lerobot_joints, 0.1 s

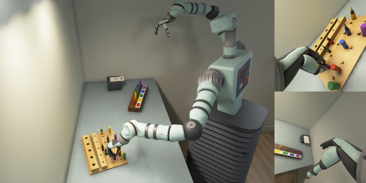R joints 142 40 -89 80 -110 101 -142, 490 21 496, 0 0 -100, 100 0 0, 81, tips 13 -10 103, 18 89 104, 3 90 105. L joints -22 68 22 87 67 -58 52, 326 693 44, 0 0 -100, -72 -70 0, 6, tips 13 -28 104, 20 -47 106, 5 -46 106. Torso joints 240. Base. Camera -313 1270 934, 55 -66 -51, -78 -63 -2
{"right_j1.pos": 141.8, "right_j2.pos": 40.3, "right_j3.pos": -89.1, "right_j4.pos": 79.9, "right_j5.pos": -109.9, "right_j6.pos": 101.0, "right_j7.pos": -142.1, "right_grip.pos": 100, "right_thumb_x.pos": 12.6, "right_thumb_y.pos": -10.3, "right_thumb_z.pos": 103.3, "right_index_x.pos": 17.8, "right_index_y.pos": 89.0, "right_index_z.pos": 104.3, "right_middle_x.pos": 3.4, "right_middle_y.pos": 89.6, "right_middle_z.pos": 105.3, "left_j1.pos": -22.0, "left_j2.pos": 68.0, "left_j3.pos": 21.6, "left_j4.pos": 87.1, "left_j5.pos": 66.9, "left_j6.pos": -57.6, "left_j7.pos": 51.8, "left_grip.pos": 8, "left_thumb_x.pos": 13.2, "left_thumb_y.pos": -27.9, "left_thumb_z.pos": 104.4, "left_index_x.pos": 20.4, "left_index_y.pos": -46.9, "left_index_z.pos": 105.5, "left_middle_x.pos": 5.2, "left_middle_y.pos": -46.4, "left_middle_z.pos": 105.8, "t1.pos": 239.9, "forward.pos": 0.0, "left.pos": 0.0, "turn_left.pos": 0.0}

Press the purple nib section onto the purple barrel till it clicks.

{"right_j1.pos": 141.7, "right_j2.pos": 40.3, "right_j3.pos": -89.1, "right_j4.pos": 79.9, "right_j5.pos": -109.9, "right_j6.pos": 101.0, "right_j7.pos": -142.1, "right_grip.pos": 100, "right_thumb_x.pos": 12.6, "right_thumb_y.pos": -10.3, "right_thumb_z.pos": 103.3, "right_index_x.pos": 17.8, "right_index_y.pos": 89.0, "right_index_z.pos": 104.3, "right_middle_x.pos": 3.4, "right_middle_y.pos": 89.6, "right_middle_z.pos": 105.3, "left_j1.pos": -22.0, "left_j2.pos": 68.1, "left_j3.pos": 21.6, "left_j4.pos": 87.0, "left_j5.pos": 66.9, "left_j6.pos": -57.6, "left_j7.pos": 51.8, "left_grip.pos": 0, "left_thumb_x.pos": 12.2, "left_thumb_y.pos": -27.9, "left_thumb_z.pos": 104.4, "left_index_x.pos": 20.3, "left_index_y.pos": -43.2, "left_index_z.pos": 105.4, "left_middle_x.pos": 5.2, "left_middle_y.pos": -45.4, "left_middle_z.pos": 104.8, "t1.pos": 239.9, "forward.pos": 0.0, "left.pos": 0.0, "turn_left.pos": 0.0}
